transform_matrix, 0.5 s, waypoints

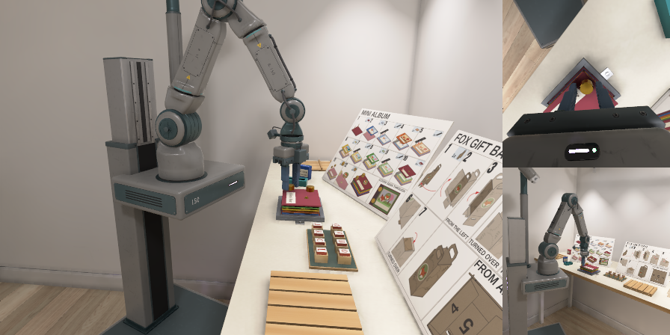R 396 111 62, 0 0 -100, 29 96 0, 35. Base. Camera 791 -773 370, -50 83 -26, 86 52 0
matrix: -0.958 0.286 -0.003 0.396 0.286 0.958 0.004 0.111 0.004 0.003 -1.000 0.062; gripper: 0.035
base: 0.000 0.000 0.000

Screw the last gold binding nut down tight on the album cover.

matrix: -0.700 -0.714 -0.003 0.397 -0.714 0.700 -0.001 0.111 0.003 0.001 -1.000 0.062
base: 0.000 0.000 -0.001
